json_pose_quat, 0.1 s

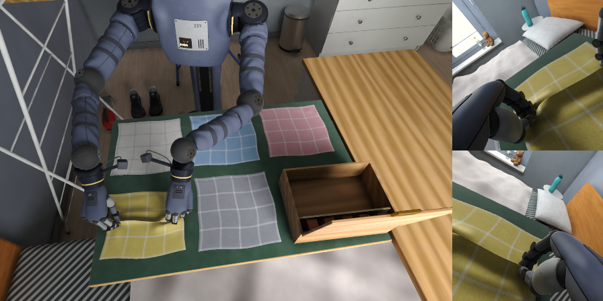R 782 -145 23, 4 18 -98, 99 9 6, 0, tips 18 43 121, 23 56 125, 9 54 124, -10 43 56, -22 42 51. L 743 26 23, 8 -16 -98, -99 -11 -7, 0, tips 17 -47 121, 23 -58 125, 6 -51 122, -10 -43 56, -22 -42 51. Base. Camera 1029 219 799, -57 -5 -82, -10 100 0
{"right": {"position": [0.782, -0.145, 0.023], "rotation": [0.046, -0.668, -0.738, -0.080], "gripper": 0.000, "thumb": [0.018, 0.043, 0.121], "index": [0.023, 0.056, 0.125], "middle": [0.009, 0.054, 0.124], "ring": [-0.010, 0.043, 0.056], "little": [-0.022, 0.042, 0.051]}, "left": {"position": [0.743, 0.026, 0.023], "rotation": [0.032, 0.741, -0.665, 0.086], "gripper": 0.000, "thumb": [0.017, -0.047, 0.121], "index": [0.023, -0.058, 0.125], "middle": [0.006, -0.051, 0.122], "ring": [-0.010, -0.043, 0.056], "little": [-0.022, -0.042, 0.051]}, "base": [0.000, 0.000, 0.000]}

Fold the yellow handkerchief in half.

{"right": {"position": [0.782, -0.145, 0.039], "rotation": [0.045, -0.666, -0.740, -0.080], "thumb": [0.018, 0.058, 0.115], "index": [0.021, 0.045, 0.121], "middle": [0.005, 0.045, 0.120], "ring": [-0.010, 0.044, 0.055], "little": [-0.022, 0.042, 0.050]}, "left": {"position": [0.743, 0.025, 0.039], "rotation": [0.034, 0.741, -0.665, 0.085], "thumb": [0.018, -0.060, 0.115], "index": [0.021, -0.044, 0.120], "middle": [0.006, -0.046, 0.120], "ring": [-0.010, -0.044, 0.055], "little": [-0.021, -0.042, 0.051]}}
